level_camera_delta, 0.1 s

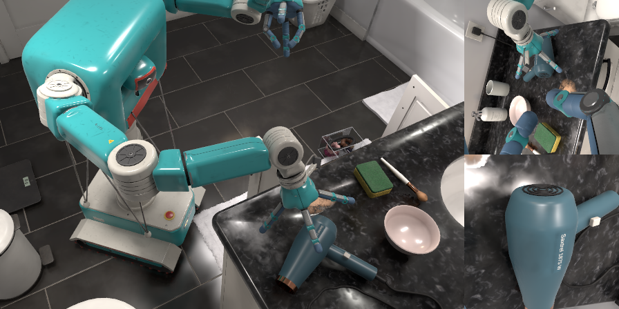R 209 794 450, 38 88 -28, 7 -32 -94, 126, tips 0 -104 100, 104 0 100, 0 103 102, -104 0 100. L 145 554 783, 0 53 -85, -97 19 13, 16, tips 0 15 123, 96 0 109, 0 -14 123, -95 0 110. Camera 892, 4 78 63, 100 -5 0

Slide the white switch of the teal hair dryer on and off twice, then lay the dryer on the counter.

R487463510500500500500t500499499i501500498m500502497r498500497 L500500500t500500500i500500499m500500500r498500499
